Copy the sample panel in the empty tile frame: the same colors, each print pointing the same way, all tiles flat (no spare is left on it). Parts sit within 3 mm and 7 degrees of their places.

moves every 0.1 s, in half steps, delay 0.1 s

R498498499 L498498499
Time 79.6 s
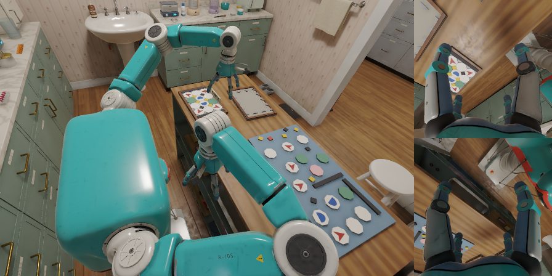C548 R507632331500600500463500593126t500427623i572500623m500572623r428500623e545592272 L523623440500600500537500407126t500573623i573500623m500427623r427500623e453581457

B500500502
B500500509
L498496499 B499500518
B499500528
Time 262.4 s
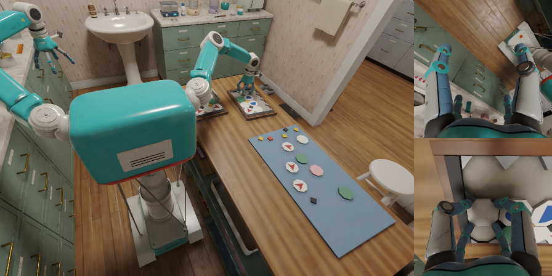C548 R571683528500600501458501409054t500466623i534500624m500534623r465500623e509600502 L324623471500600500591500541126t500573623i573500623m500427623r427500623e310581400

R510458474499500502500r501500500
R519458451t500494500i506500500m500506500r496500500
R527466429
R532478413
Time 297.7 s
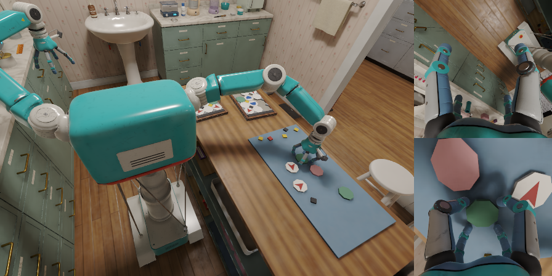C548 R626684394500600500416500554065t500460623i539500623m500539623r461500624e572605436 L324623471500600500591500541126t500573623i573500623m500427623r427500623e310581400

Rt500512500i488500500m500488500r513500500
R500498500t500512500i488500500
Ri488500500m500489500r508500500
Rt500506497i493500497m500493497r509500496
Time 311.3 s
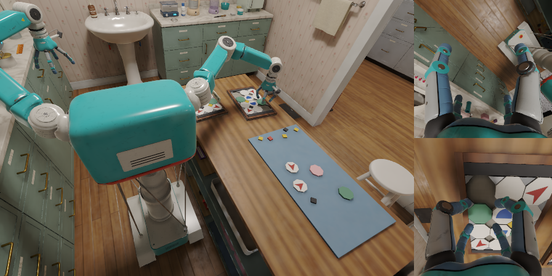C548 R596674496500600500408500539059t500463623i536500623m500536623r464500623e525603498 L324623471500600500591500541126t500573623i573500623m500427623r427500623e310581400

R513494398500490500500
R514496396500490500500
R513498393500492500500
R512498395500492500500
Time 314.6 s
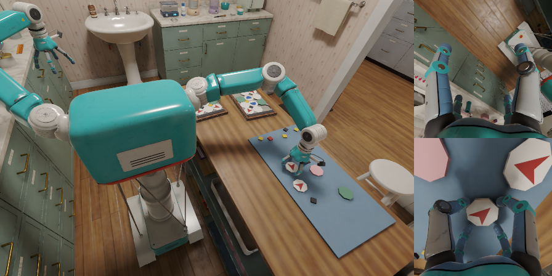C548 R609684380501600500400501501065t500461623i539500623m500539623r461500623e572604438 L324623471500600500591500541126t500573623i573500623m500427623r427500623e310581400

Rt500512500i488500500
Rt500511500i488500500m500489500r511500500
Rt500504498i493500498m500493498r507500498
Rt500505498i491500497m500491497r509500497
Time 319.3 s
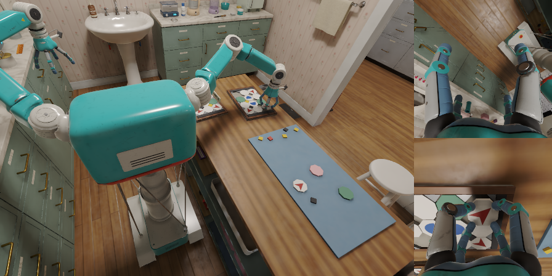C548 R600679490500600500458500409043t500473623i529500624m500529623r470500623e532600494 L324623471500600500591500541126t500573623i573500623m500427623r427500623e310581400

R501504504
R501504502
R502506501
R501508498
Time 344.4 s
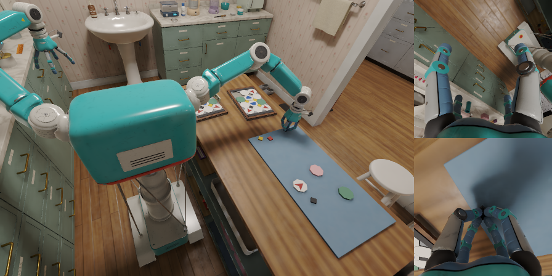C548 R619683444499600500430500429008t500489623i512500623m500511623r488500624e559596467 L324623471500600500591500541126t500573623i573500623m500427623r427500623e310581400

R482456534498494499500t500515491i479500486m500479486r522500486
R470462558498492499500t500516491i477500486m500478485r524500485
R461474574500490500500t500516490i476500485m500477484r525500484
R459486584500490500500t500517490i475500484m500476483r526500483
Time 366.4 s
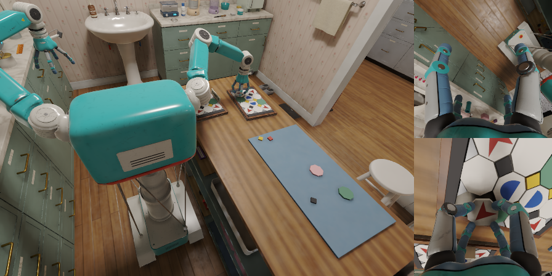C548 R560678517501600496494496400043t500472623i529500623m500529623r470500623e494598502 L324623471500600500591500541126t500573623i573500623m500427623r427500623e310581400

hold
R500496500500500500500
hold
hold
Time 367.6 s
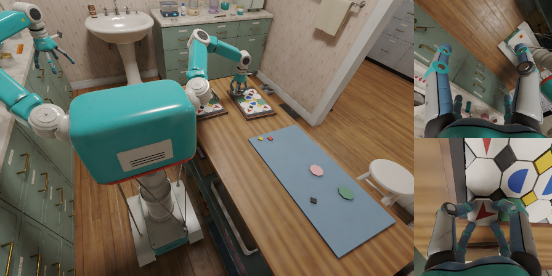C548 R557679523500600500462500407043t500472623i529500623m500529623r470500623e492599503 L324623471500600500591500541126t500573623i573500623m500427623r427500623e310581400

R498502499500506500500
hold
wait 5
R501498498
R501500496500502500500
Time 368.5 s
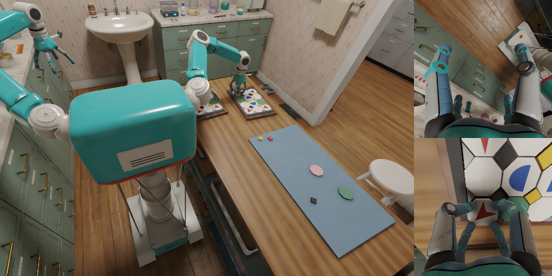C548 R557680523500600500458500409043t500472623i529500623m500529623r470500623e492600503 L324623471500600500591500541126t500573623i573500623m500427623r427500623e310581400

R503502497
R502504499
R501506498
R501506498
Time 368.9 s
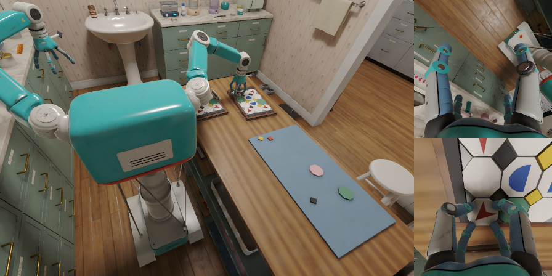C548 R557681523500600500458500409043t500472623i529500623m500529623r470500623e492601503 L324623471500600500591500541126t500573623i573500623m500427623r427500623e310581400

R501506498
R501506498
hold
R501500498
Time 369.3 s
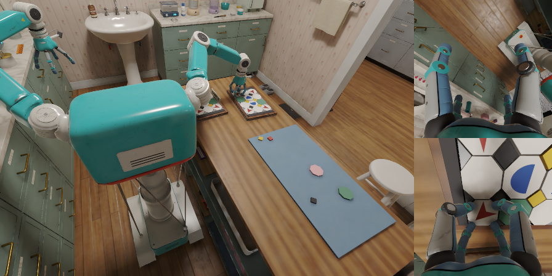C548 R557683523500600500458500409043t500472623i529500623m500529623r470500623e492602503 L324623471500600500591500541126t500573623i573500623m500427623r427500623e310581400

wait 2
Rt500520491i469500485m500470485r531500485
Rt500510496i482500493m500483493r518500493
Rt500498500i498500499m500499499r502500499
Rt500494500i505500500m500505500r496500500
Rt500493501m500506500
Ri506500500r495500500
Rt500497500i503500500m500503500
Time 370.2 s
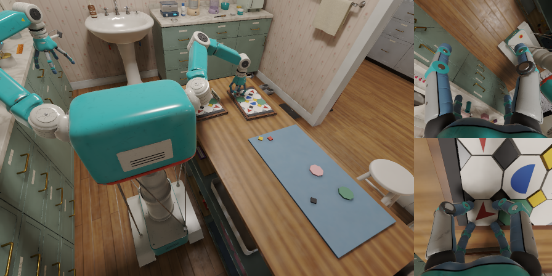C548 R557683523500600500458500409050t500468623i531500623m500531623r469500623e492602504 L324623471500600500591500541126t500573623i573500623m500427623r427500623e310581400

Rt500500499i501500500r499500500
Rm500499500
Rt500501500m500499500
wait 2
R500486500
R501472496
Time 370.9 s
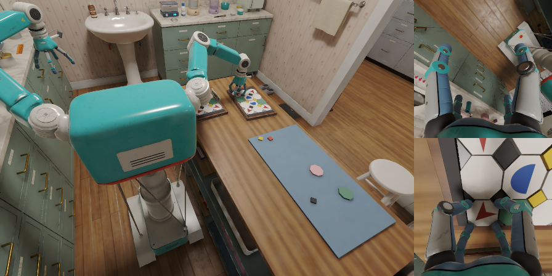C548 R557683523500600500458500409053t500467623i534500623m500534623r466500623e492602504 L324623471500600500591500541126t500573623i573500623m500427623r427500623e310581400

R506460479
R511456457t500504500i495500500m500496500r504500500
R515462434500498500500t500512500i488500500m500488500r512500500
R520474416t500511500i488500500
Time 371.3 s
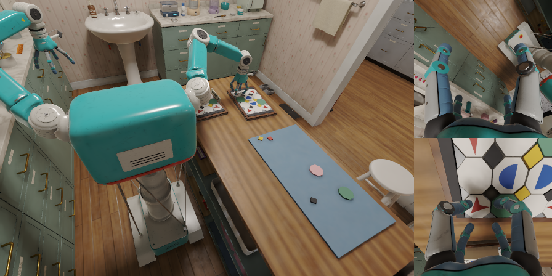C548 R558676518500600500458500409052t500467623i534500623m500533623r466500623e492597502 L324623471500600500591500541126t500573623i573500623m500427623r427500623e310581400

R524486405t500503499i494500499m500494499r505500499
R526494399500498500500t500510496i483500494m500484494r516500494
R526496399t500502499i496500499m500496499r503500499
R526496399500498500500t500510497i487500495m500487495r513500495
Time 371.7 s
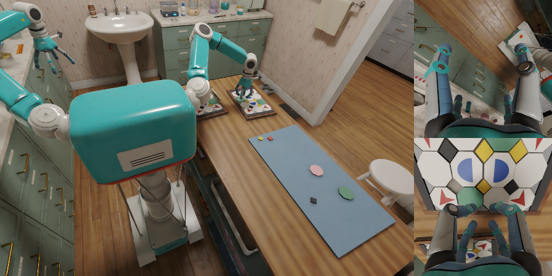C548 R563673498500600500459500409032t500477622i522500622m500522622r477500622e496590500 L324623471500600500591500541126t500573623i573500623m500427623r427500623e310581400

R524498397t500497502i505500503m500505503r496500503
R524498397499498502500t500502500i496500499m500496499r504500499
R526498399t500495502i507500503m500508503r493500503
R526498399500498500500m500505502
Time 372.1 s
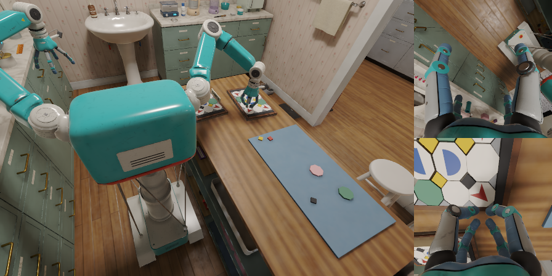C548 R568672475500600500460500408022t500481622i517500621m500517621r483500621e507586497 L324623471500600500591500541126t500573623i573500623m500427623r427500623e310581400

R526498399i506500502r495500502
R526498399500498500500t500499501
R526498399
R526500399500498500500
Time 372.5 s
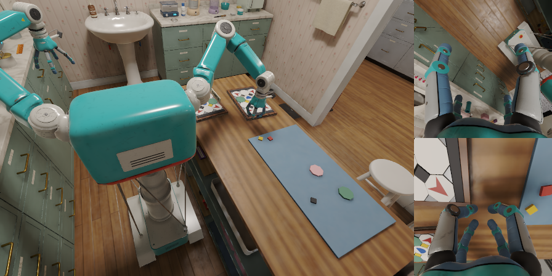C548 R573673453500600501461500408029t500478623i521500623m500521623r479500623e523584492 L324623471500600500591500541126t500573623i573500623m500427623r427500623e310581400

R522510404
R521522414
R518526430498498499500
R513522448
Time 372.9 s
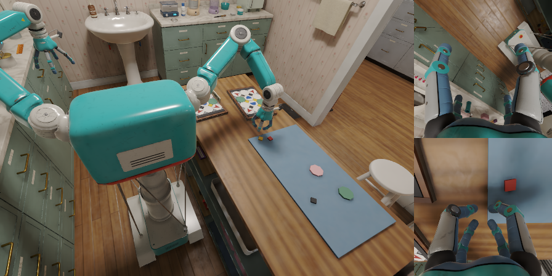C548 R578675432500600501462500407029t500478623i522500623m500521623r479500623e540586483 L324623471500600500591500541126t500573623i573500623m500427623r427500623e310581400

R508514467
R505508483
hold
hold
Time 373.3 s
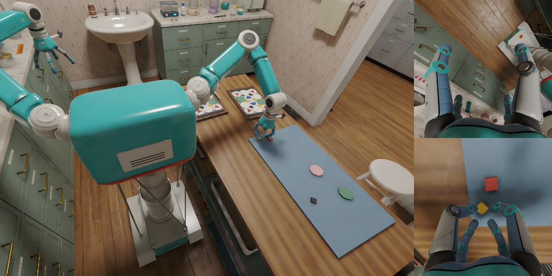C548 R580679424500600500463500407029t500478623i522500623m500521623r479500623e547589477 L324623471500600500591500541126t500573623i573500623m500427623r427500623e310581400

hold
hold
hold
R499506502500498500500
R497514503
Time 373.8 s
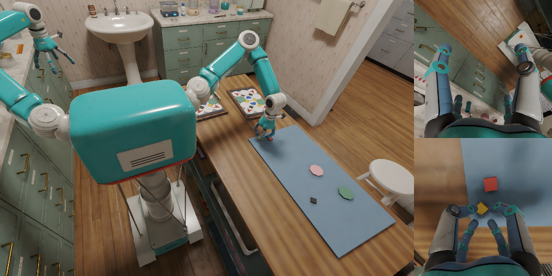C548 R580680424500600500463500407029t500478623i522500623m500521623r479500623e547589477 L324623471500600500591500541126t500573623i573500623m500427623r427500623e310581400

R498516501
R500516500t500504500i496500500m500496500r503500500
R502510501t500505500i495500500m500495500r504500500
R502504501t500505500i495500500m500495500r504500500
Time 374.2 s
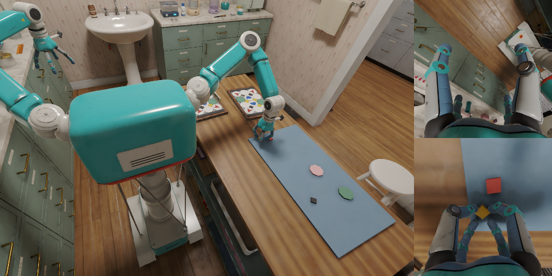C548 R580683425500600500464500407026t500480623i520500623m500520623r479500623e548589477 L324623471500600500591500541126t500573623i573500623m500427623r427500623e310581400

Rt500505500i495500500m500494500r504500500
R501500498t500505500i495500500m500495500r504500500
Rt500505500i495500500m500494500r504500500
R501500498t500502500i494500500m500494500r505500500
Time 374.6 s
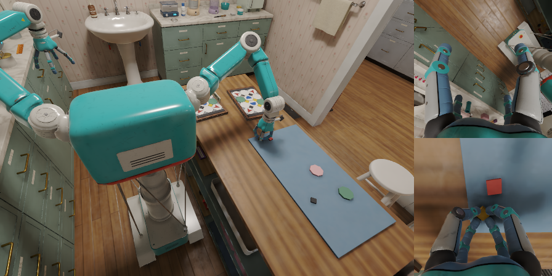C548 R580684425500600500464500407015t500486623i515500623m500514624r484500623e549589476 L324623471500600500591500541126t500573623i573500623m500427623r427500623e310581400

Rt500500499i499500499m500499499r505500500
R500502500t500499499i500500499m500500499r503500500
Rt500508496i490500494m500489494r508500495
R501502498502500499500t500508497i489500495
hold
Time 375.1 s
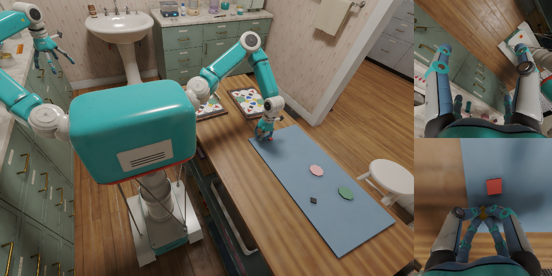C548 R580684425500600500464500407013t500487623i513500623m500513623r487500623e549589476 L324623471500600500591500541126t500573623i573500623m500427623r427500623e310581400

R500502500500500500500t500506498i489500495m500489495r508500496
Rt500507497i488500494m500488494r510500495
Rt500508496i486500493m500486493r511500494
Rt500509495i485500492m500485492r512500493
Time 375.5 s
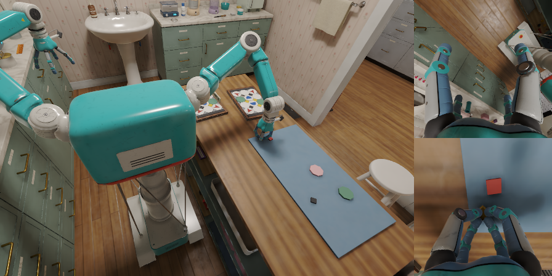C548 R580684425501600500464500407009t500489623i512500623m500511623r488500622e549589476 L324623471500600500591500541126t500573623i573500623m500427623r427500623e310581400

R500492500t500510495i484500492m500484492r513500493
R501478504t500511494i483500490m500483490r515500492
R498464520i481500489m500482489r516500491
R493458540t500512493i480500488m500480488r517500490
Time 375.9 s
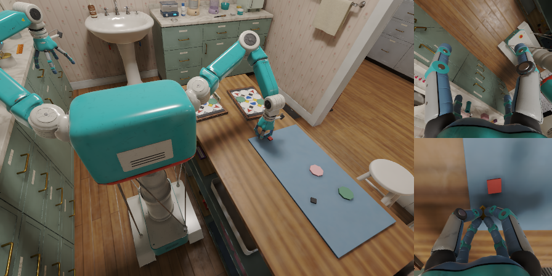C548 R580681426500600500464500407009t500489623i512500623m500511623r488500622e547589477 L324623471500600500591500541126t500573623i573500623m500427623r427500623e310581400

R490462568499502502500t500513492i479500487m500479487r518500489
R487474588t500514492i478500486m500478486r519500488
R485486600t500515491i477500485m500477485r520500487
R483494606500502500500t500516490i476500484m500476484r522500486
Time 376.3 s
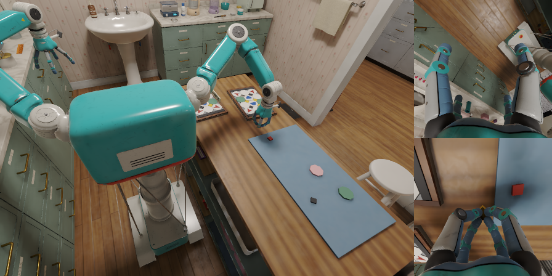C548 R577674442500600500463500407009t500489623i512500623m500511623r488500622e535585486 L324623471500600500591500541126t500573623i573500623m500427623r427500623e310581400

R483496608i475500483m500475483r523500485
R485498608502502501500
R485498606502502501500
R485498606500502500500
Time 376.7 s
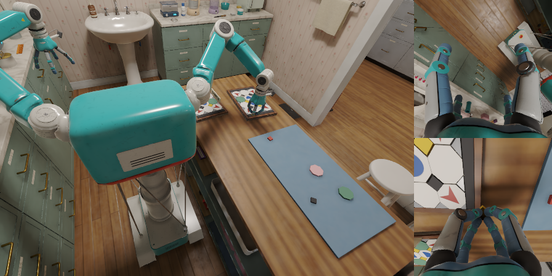C548 R574674466500600500462500408009t500489623i512500623m500511623r488500622e519584493 L324623471500600500591500541126t500573623i573500623m500427623r427500623e310581400

R483498606500502500500
R483496606500502500500
R485496606500502500500
R486500604502504501500
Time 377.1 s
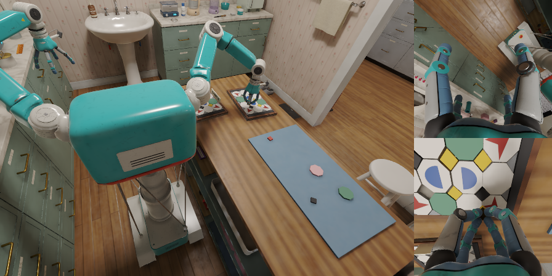C548 R570674490500600499461499408009t500489623i512500623m500511623r488500622e507588498 L324623471500600500591500541126t500573623i573500623m500427623r427500623e310581400

R485506600
R486512590
R489516572500502500500
R493518552
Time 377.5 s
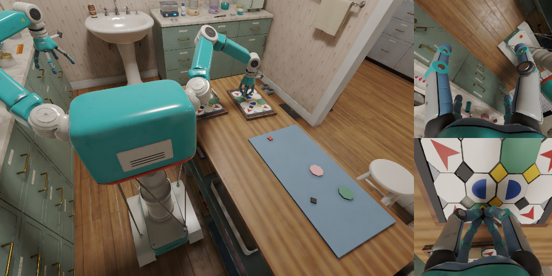C548 R567676512499600500459500409009t500489623i512500623m500511623r488500622e501594501 L324623471500600500591500541126t500573623i573500623m500427623r427500623e310581400

R497514532
R497508516
hold
hold
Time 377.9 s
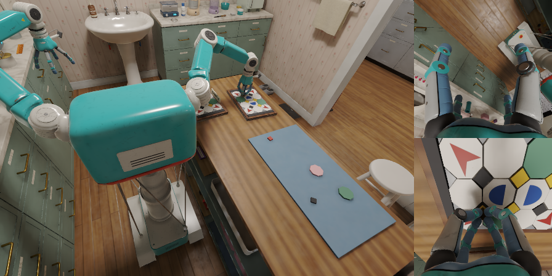C548 R566679518499600500458500409009t500489623i512500623m500511623r488500622e501598502 L324623471500600500591500541126t500573623i573500623m500427623r427500623e310581400

hold
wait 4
R502500499500502500500
R502504499
R501506498500502500500
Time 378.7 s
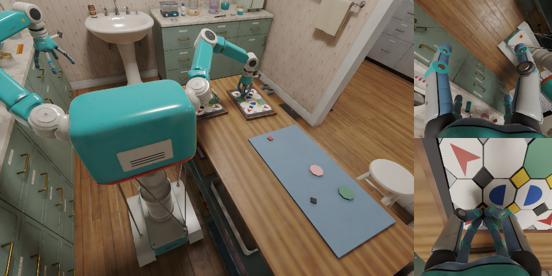C548 R567679518499600500458500409009t500489623i512500623m500511623r488500622e501598502 L324623471500600500591500541126t500573623i573500623m500427623r427500623e310581400

R501506498
R501506498
R500508500
R500506500
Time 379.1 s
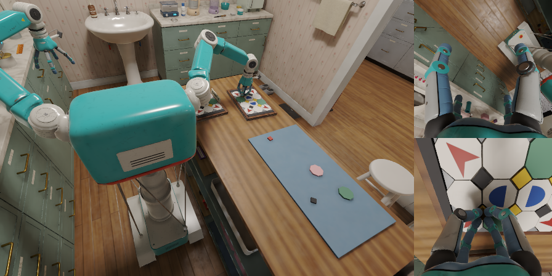C548 R567681518499600500457500410009t500489623i512500623m500511623r488500622e501599503 L324623471500600500591500541126t500573623i573500623m500427623r427500623e310581400

R502502499
R502500499
hold
hold
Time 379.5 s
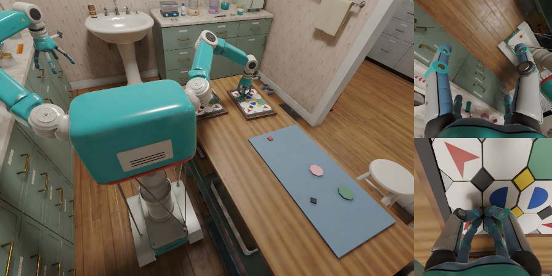C548 R567682518499600500457500410009t500489623i512500623m500511623r488500622e502600503 L324623471500600500591500541126t500573623i573500623m500427623r427500623e310581400

hold
R501496498t500515490i476500484m500476484r521500486
R501494498t500508495i485500492m500486492r513500493
R501488498t500500499i497500498m500498498r503500499
R501484498t500495501i504500500m500505500r496500501
R501482498t500491501i508500500m500509500r492500501
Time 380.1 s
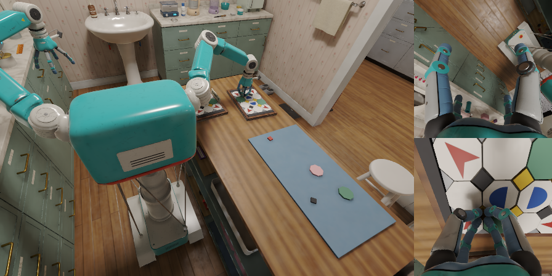C548 R567682518500600500457500410009t500489622i512500623m500511623r488500622e502600503 L324623471500600500591500541126t500573623i573500623m500427623r427500623e310581400

R500482500i509500500m500510500r491500501
R498488499t500496500i505500500m500506500r495500500
R501494498m500502500r499500500
hold
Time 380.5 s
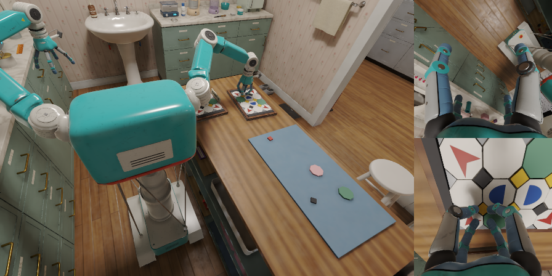C548 R567679518499600500457500410025t500481623i519500623m500519623r480500623e501598502 L324623471500600500591500541126t500573623i573500623m500427623r427500623e310581400

Ri499500500m500499500
R501496498
R501486498
R501474496t500495500i504500500m500504500r495500500
R507470483t500487500i513500500m500513500r487500500
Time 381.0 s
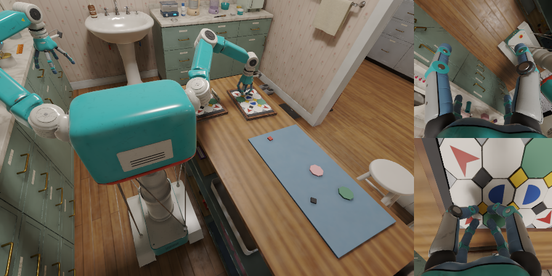C548 R567678518499600500457500410024t500481623i519500623m500519623r481500623e501598502 L324623471500600500591500541126t500573623i573500623m500427623r427500623e310581400

R514472467t500479500i521500500m500521500r479500500
R522470454t500475500i527500500m500527500r474500500
R523466450t500481500m500521500r479500500
R524464447501500498500
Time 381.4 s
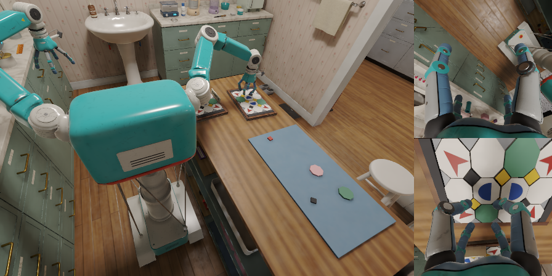C548 R569671512500600500457500410060t500462623i536500623m500536623r464500623e502593501 L324623471500600500591500541126t500573623i573500623m500427623r427500623e310581400

R528462441
R532464432
R535466425
R535466425
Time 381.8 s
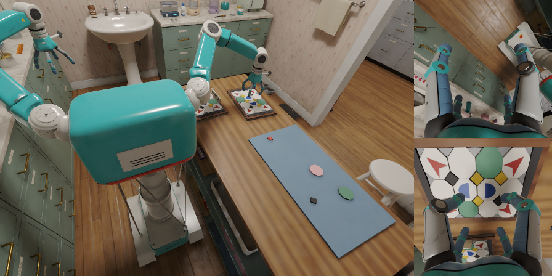C548 R575664499501600500457500410084t500451623i548500623m500549623r451500623e506587498 L324623471500600500591500541126t500573623i573500623m500427623r427500623e310581400

R531468430
R530472432
R533474430
R534478427
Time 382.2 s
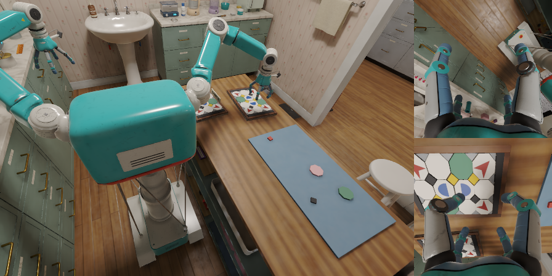C548 R582658483501600500457500410084t500451623i549500623m500549623r451500623e513582494 L324623471500600500591500541126t500573623i573500623m500427623r427500623e310581400

R535482425
R533486430
R529488438
R525490445
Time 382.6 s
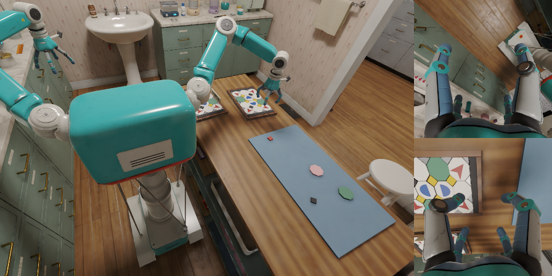C548 R590654467500600500457500410084t500451623i549500623m500549623r451500623e523580489 L324623471500600500591500541126t500573623i573500623m500427623r427500623e310581400

R523494450
R522496454
R518496461502500501500
R511496478e516506494
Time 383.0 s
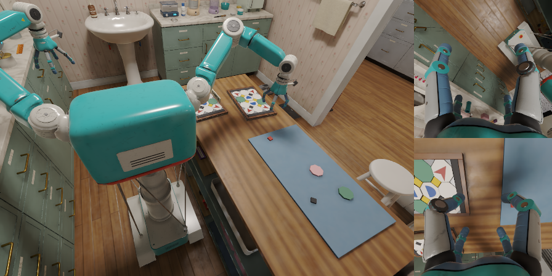C548 R595653456500600500457500410084t500451623i549500623m500549623r451500623e530579485 L324623471500600500591500541126t500573623i573500623m500427623r427500623e310581400

hold
hold
hold
R501498498
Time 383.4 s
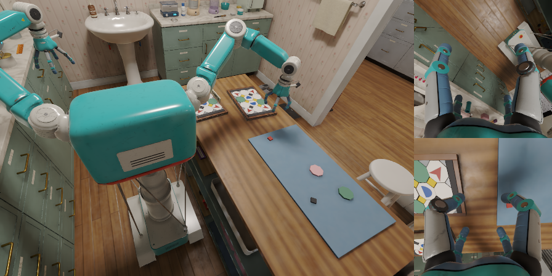C548 R596653454500600501457501410084t500451623i549500623m500549623r451500623e532580484 L324623471500600500591500541126t500573623i573500623m500427623r427500623e310581400

hold
hold
R501498498
hold
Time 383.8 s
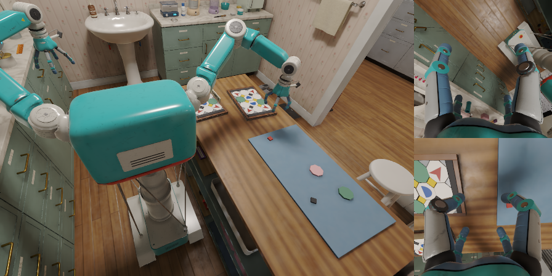C548 R596653454500600501457501410084t500451623i549500623m500549623r451500623e532580484 L324623471500600500591500541126t500573623i573500623m500427623r427500623e310581400

hold
hold
hold
hold
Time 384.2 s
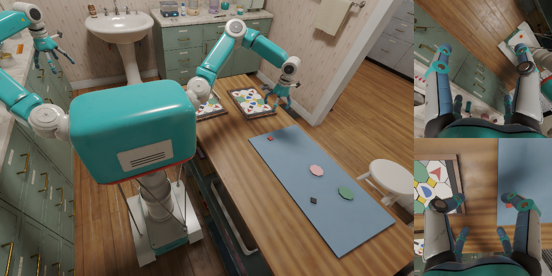C548 R596653453500600501457501410084t500451623i549500623m500549623r451500623e532580484 L324623471500600500591500541126t500573623i573500623m500427623r427500623e310581400

done
